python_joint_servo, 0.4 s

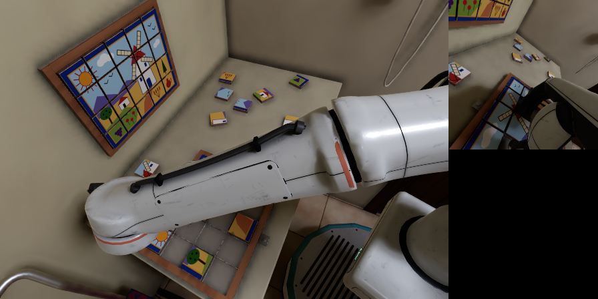R joints -45 32 84 -64 103 97, 546 305 885, 1 0 -100, 25 -97 1, 64, tips 21 24 177, 34 109 178, 9 109 178, -14 58 88, -31 57 79. Torso joints 421. Base. Camera 291 413 1437, 46 -39 -79, -72 -69 -8
arm.servo_j([-0.784, 0.556, 1.469, -1.118, 1.802, 1.690])
arm.gripper.move(0.064)
arm.move_thumb(0.021, 0.024, 0.177)
arm.move_index(0.034, 0.109, 0.178)
arm.move_middle(0.009, 0.109, 0.178)
arm.move_ring(-0.014, 0.058, 0.088)
arm.move_little(-0.031, 0.057, 0.079)
torso.move(0.421)
base.move(0.000, 0.000, 0.000)

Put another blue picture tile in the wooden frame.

arm.servo_j([-0.756, 0.594, 1.369, -1.158, 1.802, 1.664])
arm.gripper.move(0.067)
arm.move_thumb(0.021, 0.022, 0.177)
arm.move_index(0.034, 0.110, 0.178)
arm.move_middle(0.009, 0.111, 0.178)
arm.move_ring(-0.014, 0.058, 0.092)
arm.move_little(-0.030, 0.057, 0.082)
